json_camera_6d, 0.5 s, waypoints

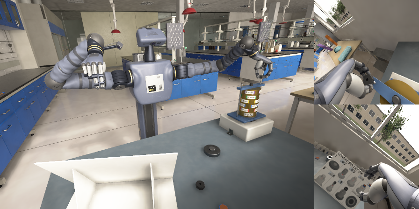R -219 -75 609, 10 99 12, 17 10 -98, 46, tips 15 16 125, 24 78 126, 6 78 125, -10 40 66, -22 39 60. L 630 -171 930, 9 93 37, -98 2 19, 25, tips 15 -25 124, 24 -65 125, 5 -65 126, -10 -43 56, -22 -42 51. Base. Camera 574, -5 -93 -38
{"right": {"position": [-0.219, -0.075, 0.609], "rotation": [0.980, -0.121, 0.160, 0.172, 0.103, -0.980], "gripper": 0.046, "thumb": [0.015, 0.016, 0.125], "index": [0.024, 0.078, 0.126], "middle": [0.006, 0.078, 0.125], "ring": [-0.010, 0.040, 0.066], "little": [-0.022, 0.039, 0.060]}, "left": {"position": [0.630, -0.171, 0.930], "rotation": [-0.171, 0.379, -0.909, -0.981, 0.017, 0.192], "gripper": 0.025, "thumb": [0.015, -0.025, 0.124], "index": [0.024, -0.065, 0.125], "middle": [0.005, -0.065, 0.126], "ring": [-0.010, -0.043, 0.056], "little": [-0.022, -0.042, 0.051]}, "base": [0.000, 0.000, 0.000]}

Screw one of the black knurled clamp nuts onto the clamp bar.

{"right": {"position": [-0.219, -0.075, 0.609], "rotation": [0.980, -0.121, 0.160, 0.172, 0.103, -0.980], "gripper": 0.046, "thumb": [0.015, 0.016, 0.124], "index": [0.024, 0.078, 0.126], "middle": [0.006, 0.078, 0.125], "ring": [-0.010, 0.040, 0.066], "little": [-0.021, 0.039, 0.060]}, "left": {"position": [0.629, -0.160, 0.934], "rotation": [-0.171, 0.388, -0.905, -0.983, -0.006, 0.183], "gripper": 0.010, "thumb": [0.017, -0.053, 0.115], "index": [0.022, -0.053, 0.121], "middle": [0.005, -0.051, 0.120], "ring": [-0.011, -0.044, 0.055], "little": [-0.021, -0.041, 0.051]}, "base": [0.000, 0.000, 0.000]}
